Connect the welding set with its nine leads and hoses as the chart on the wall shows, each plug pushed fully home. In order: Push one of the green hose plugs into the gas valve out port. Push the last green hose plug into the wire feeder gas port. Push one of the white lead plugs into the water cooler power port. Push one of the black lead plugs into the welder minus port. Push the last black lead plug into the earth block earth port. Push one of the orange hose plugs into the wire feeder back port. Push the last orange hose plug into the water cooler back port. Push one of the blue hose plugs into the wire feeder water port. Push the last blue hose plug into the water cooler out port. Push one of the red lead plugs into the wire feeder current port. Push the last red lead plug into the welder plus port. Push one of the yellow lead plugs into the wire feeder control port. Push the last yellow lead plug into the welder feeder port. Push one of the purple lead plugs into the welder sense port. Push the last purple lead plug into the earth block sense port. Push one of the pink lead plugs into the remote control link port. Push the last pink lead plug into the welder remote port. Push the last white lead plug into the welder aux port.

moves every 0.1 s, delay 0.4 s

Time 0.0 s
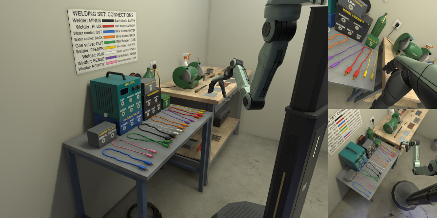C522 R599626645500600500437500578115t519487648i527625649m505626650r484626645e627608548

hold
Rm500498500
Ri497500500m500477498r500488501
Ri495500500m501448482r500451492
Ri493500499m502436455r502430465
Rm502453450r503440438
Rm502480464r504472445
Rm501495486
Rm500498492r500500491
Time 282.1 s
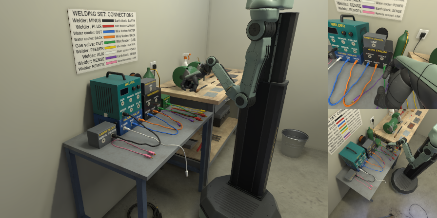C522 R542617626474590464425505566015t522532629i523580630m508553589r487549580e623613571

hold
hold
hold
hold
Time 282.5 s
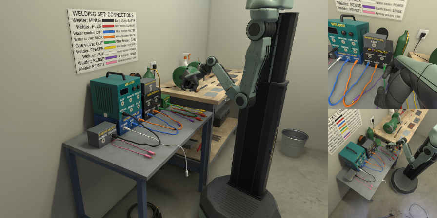C522 R542617626474590464425505566015t522532629i523580630m508553589r487549580e623613571

R500498500
R500492500e500492500
R500485500e500483499
R500479500e500479500
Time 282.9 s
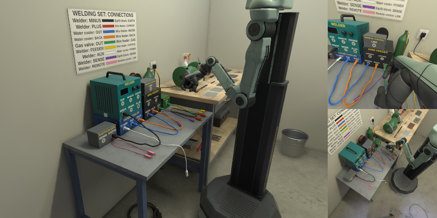C522 R542617626474590464425505566015t522532629i523580630m508553589r487549580e623613571

R500474500e498479502
R500474500e498479503
R500479500e500480501
R500482500e500480499
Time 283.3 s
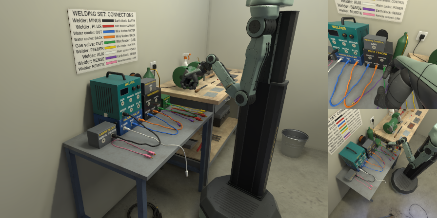C522 R542611626474590464425505566015t522532629i523580630m508553589r487549580e623608571

R500480500e500480499
R501479500e500480500
R500480500e500480500
R500481500e500480499
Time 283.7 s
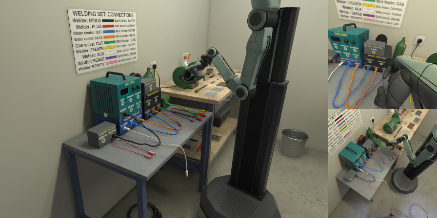C522 R542601626474590464425505566015t522532629i523580630m508553589r487549580e623598572

R500484499e502480498
R500490499e503484496
R500497500
hold
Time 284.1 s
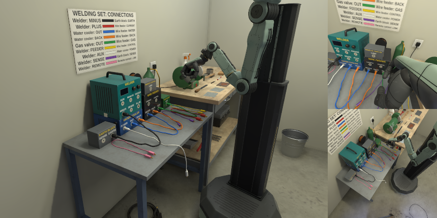C522 R542592626474590464425505566015t522532629i523580630m508553589r487549580e623590572

hold
hold
hold
Rt500500501i500501502
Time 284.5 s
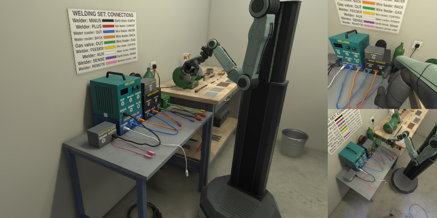C522 R542590626474590464425505565015t522532629i523580630m508553589r487549580e623585571

Rt501494509i498509511
Rt500480518i496525518
Rt499466518i497533516
Rt500465510i499533506
Rt498475501
Rt498488498
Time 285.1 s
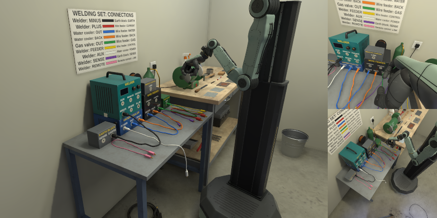C522 R542589626474590464425505566022t523529634i522587638m508553589r487549580e623585571

hold
hold
R498507502500497500500t499505501i500494501
R495515504500492500500t500509501i500491501
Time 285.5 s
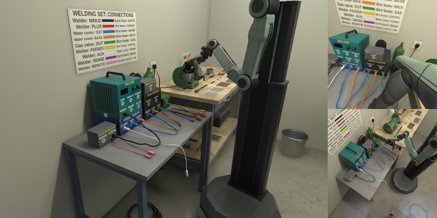C522 R542589626474590464425505566079t522490648i520624649m508553589r487549580e623585571

R491527508500486500500t500512501i500489501
R488537511500481501500t500511500i500490500
R488541512501478501500t500511500i500490500
R490542511501477501500t500511500i500489500
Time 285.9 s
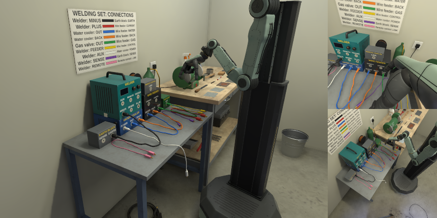C522 R541592627476590463422505563077t520490648i520621649m508553589r487549580e623585572

R495541508501475502500t500511500i500489500
R500540506501473502500t500511500i500489500
R504538504501472501500t500510500i500489500
R507536502501472501500t500510500i500489500
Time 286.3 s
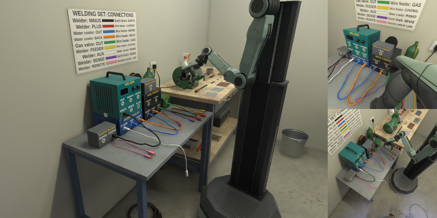C522 R537608631488590457407504536056t520505649i520607650m508553589r487549580e617584581

R510535500500472501500t500509500i500489500
R513534498500471501500t500509500i500496500
R519530495501473501500t500502500i500496500
R528525490501475501500t500503500i500497500
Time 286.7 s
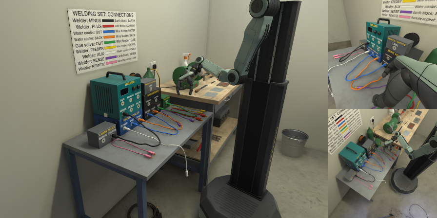C522 R538625633504590456400502495035t520518649i520593650m508553589r487549580e610580593

R533522486501478501500t500502499
R534523485500483500500t501516497i502486497m500500498r500500498
R529524486500488500500t500502500i500499500m500500501r500499500
R520524491500492500500t500506499i500493499m500500499r500500499
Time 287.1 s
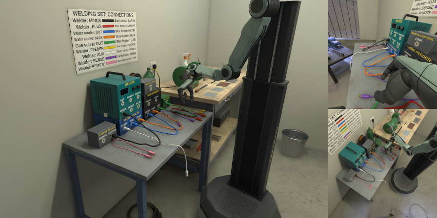C522 R546640632521590461411501454024t520526649i520586650m508553589r487549580e605576601

R511522495500496499500t499494501i499506501m500500501r500500501
R503516499i499504501m500500501
R500510500
hold
